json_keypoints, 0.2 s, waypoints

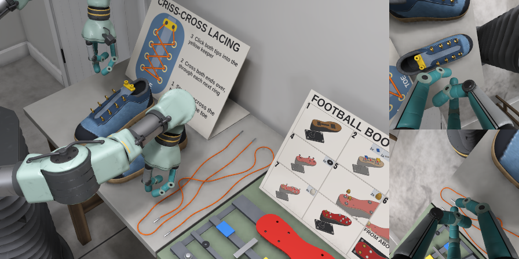R 544 -222 85, -33 -17 -93, 75 55 -37, 16, tips 0 24 114, 10 6 146, -10 6 146. L 476 164 183, -16 -26 -95, -72 -63 29, 21, tips 0 -28 102, 12 -7 147, -12 -7 147. Base. Camera 460 -954 1000, 18 69 -70, 97 -26 0
{"right": {"points": [584.2, -202.1, 196.5, 530.6, -232.2, 91.9, 557.4, -212.6, 78.7], "thumb": [0.0, 24.3, 114.0], "index": [10.0, 6.0, 146.5], "middle": [-10.0, 6.0, 146.5]}, "left": {"points": [495.6, 195.1, 297.8, 461.2, 151.3, 189.5, 490.8, 177.5, 177.4], "thumb": [0.0, -28.1, 102.4], "index": [12.5, -7.2, 146.7], "middle": [-11.6, -7.0, 146.7]}, "base": [0.0, 0.0, 0.000]}

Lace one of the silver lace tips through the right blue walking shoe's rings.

{"right": {"points": [610.9, -219.5, 168.5, 553.1, -250.3, 66.4, 581.2, -235.1, 51.9], "thumb": [0.0, 24.3, 114.9], "index": [9.7, 5.8, 146.3], "middle": [-9.7, 5.8, 146.3]}, "left": {"points": [491.1, 160.9, 275.8, 450.7, 113.1, 171.4, 483.8, 133.0, 157.5], "thumb": [0.0, -28.1, 100.4], "index": [12.7, -7.5, 147.0], "middle": [-11.5, -7.1, 146.7]}, "base": [0.0, -0.2, 0.000]}
